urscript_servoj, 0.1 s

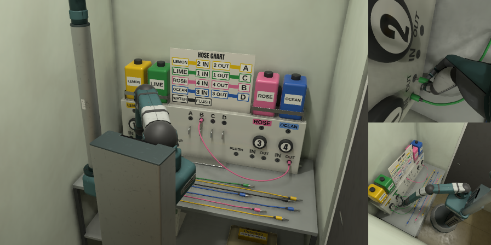R joints -40 82 64 0 149, 621 476 71, 48 80 -37, 9 -46 -88, 4, tips 15 33 124, 15 60 126, 7 44 74. Torso joints 820. Base. Camera -812 -524 1072, 80 40 -45, 45 -89 1
servoj([-0.6979, 1.4289, 1.1096, 0.0012, 2.6050])
rq_move(245)
set_thumb([0.015, 0.033, 0.124])
set_index([0.015, 0.060, 0.126])
set_middle([0.007, 0.044, 0.074])
set_torso([0.820])
set_base([0.000, 0.000, 0.0000])

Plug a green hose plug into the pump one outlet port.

servoj([-0.6956, 1.4277, 1.1084, 0.0033, 2.6032])
rq_move(255)
set_thumb([0.019, 0.066, 0.108])
set_index([0.022, 0.025, 0.107])
set_middle([0.007, 0.044, 0.071])
